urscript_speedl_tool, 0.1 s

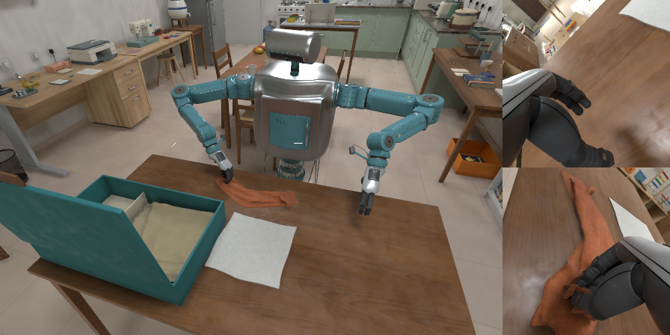R -131 776 947, 0 100 -1, 63 -1 -78, 1, tips 16 40 123, 21 56 124, 4 55 124. L 378 690 694, 0 100 0, 32 0 95, 64, tips 15 -7 124, 21 -86 125, 4 -86 126. Base. Camera 1592, -1 60 80, 100 2 0

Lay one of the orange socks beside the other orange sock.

speedl(in_tool([-0.005, 0.005, -0.037, -0.04, -0.04, 0.00]), a=5) # right
rq_move(255) # right
set_thumb([0.000, 0.000, 0.000]) # right
set_index([0.000, 0.000, 0.000]) # right
set_middle([0.000, 0.000, 0.000]) # right
speedl(in_tool([0.000, 0.000, 0.000, 0.00, 0.00, 0.00]), a=5) # left
rq_move(84) # left
set_thumb([0.000, 0.000, 0.000]) # left
set_index([0.000, 0.000, 0.000]) # left
set_middle([0.000, 0.000, 0.000]) # left
set_base([0.000, 0.000, 0.00])
